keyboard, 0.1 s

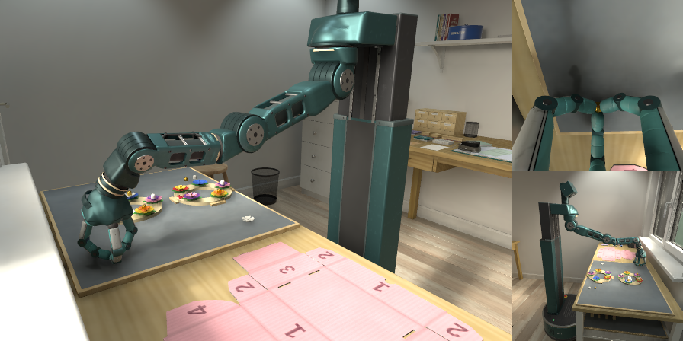R -303 395 693, 0 100 -1, 100 0 4, 8, tips 0 -11 136, 11 7 136, -10 6 136. Base. Camera 416, 0 28 96, 100 0 0

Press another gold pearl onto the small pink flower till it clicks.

> r3 x8
